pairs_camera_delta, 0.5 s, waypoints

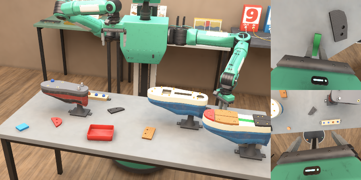R -121 -263 1647, -2 89 45, -99 -8 10, 110. L 518 124 1736, -2 89 46, -43 -42 80, 21. Base. Camera 907, 2 -89 -45

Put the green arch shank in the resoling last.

R: position x=+0 y=+0 z=+0 rotation rx=-0.1 ry=+0.0 rz=+0.0 | L: position x=+0 y=-12 z=-6 grip=-4
